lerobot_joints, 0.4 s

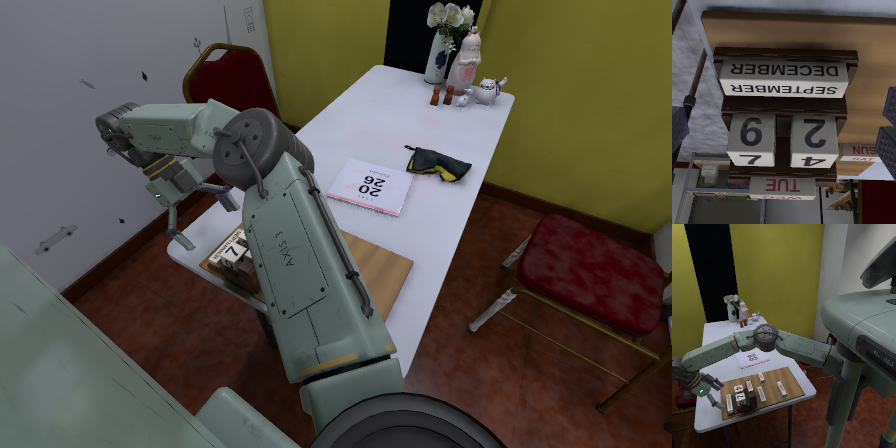R joints -49 104 -121 54 -59 108 -1, 447 506 802, 3 -54 -84, 100 8 -2, 117. Torso joints 594. Base. Head 33 49. Camera 222 42 1321, 55 36 -75, 55 -84 0
{"j1.pos": -48.7, "j2.pos": 104.1, "j3.pos": -120.7, "j4.pos": 53.6, "j5.pos": -58.8, "j6.pos": 108.3, "j7.pos": -0.7, "grip.pos": 98, "t1.pos": 593.8, "forward.pos": 0.0, "left.pos": 0.0, "turn_left.pos": 0.0, "pan.pos": 33.1, "tilt.pos": 48.8}

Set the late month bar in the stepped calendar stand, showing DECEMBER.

{"j1.pos": -55.6, "j2.pos": 102.9, "j3.pos": -121.0, "j4.pos": 39.4, "j5.pos": -60.1, "j6.pos": 114.7, "j7.pos": -6.5, "grip.pos": 100, "t1.pos": 593.8, "forward.pos": -0.1, "left.pos": 0.1, "turn_left.pos": 0.0, "pan.pos": 33.2, "tilt.pos": 48.8}
